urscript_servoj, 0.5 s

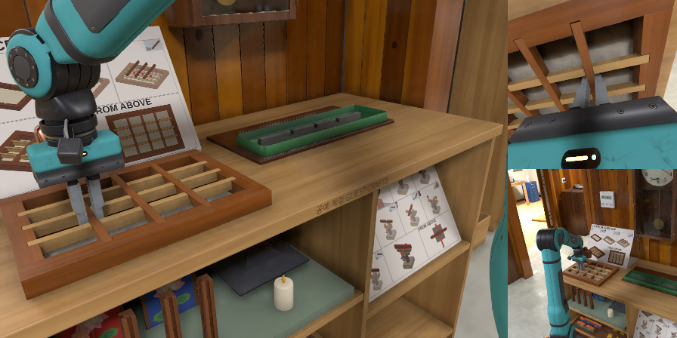R joints -49 3 117 0 59 28, 442 433 25, 0 0 -100, -35 94 0, 11. Camera -112 325 307, 89 -23 -39, -26 -96 -4
servoj([-0.8506, 0.0575, 2.0479, -0.0021, 1.0323, 0.4932])
rq_move(230)

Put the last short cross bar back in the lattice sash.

servoj([-0.8501, 0.0587, 2.0475, -0.0010, 1.0335, 0.4913])
rq_move(191)
